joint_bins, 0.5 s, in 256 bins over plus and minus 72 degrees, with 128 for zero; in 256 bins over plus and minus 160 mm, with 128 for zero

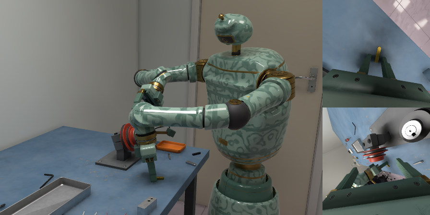R joints 94 32 -78 119 -155 78 -45, 559 1 160, 60 49 -63, -64 -18 -75, 110. L joints 93 23 -83 61 -140 121 -28, 613 200 14, -16 9 -98, 41 91 1, 30. Torso joints 212. Camera 1066 1092 496, -46 -86 -24, -88 47 2

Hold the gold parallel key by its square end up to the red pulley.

128 128 128 128 128 128 128 255 128 127 128 127 128 127 127 47 128
